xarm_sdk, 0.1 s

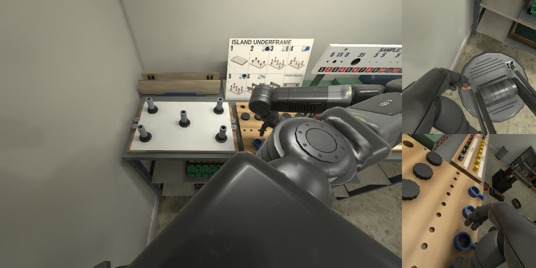R 85 -527 896, 0 -1 -100, -81 -58 0, 56, tips 15 12 125, 24 82 126, 6 83 126, -10 40 66, -22 39 59. L 101 145 789, -61 -35 -71, -75 -2 66, 96, tips 15 12 123, 21 -106 124, 4 -106 125, -13 -107 122, -28 -104 102. Base. Head -46 54. Camera 45 -55 1417, 40 -42 -81, -72 -69 1
right.set_servo_cartesian([85.1, -527.4, 896.1, -180.0, -0.4, -54.4])
right.set_gripper_position(492)
right.move_thumb(14.8, 11.5, 124.7)
right.move_index(24.0, 81.7, 125.7)
right.move_middle(6.2, 82.6, 125.6)
right.move_ring(-10.0, 40.0, 66.0)
right.move_little(-21.6, 39.3, 59.4)
left.set_servo_cartesian([100.9, 144.7, 789.2, 137.3, -14.7, -75.1])
left.set_gripper_position(850)
left.move_thumb(15.1, 12.0, 123.1)
left.move_index(21.1, -105.7, 124.2)
left.move_middle(4.0, -106.2, 125.3)
left.move_ring(-12.5, -106.9, 121.5)
left.move_little(-28.1, -104.4, 102.2)
base.move(0.0, 0.0, 0.0)
head.move(-46.0, 54.0)

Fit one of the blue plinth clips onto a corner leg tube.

right.set_servo_cartesian([73.4, -527.4, 889.1, -180.0, 0.1, -68.4])
right.set_gripper_position(494)
right.move_thumb(14.9, 11.6, 124.7)
right.move_index(24.0, 81.9, 125.7)
right.move_ring(-10.0, 40.1, 66.1)
right.move_little(-21.5, 38.8, 59.5)
left.set_servo_cartesian([100.5, 145.0, 789.3, 137.3, -14.6, -75.1])
head.move(-45.9, 53.8)
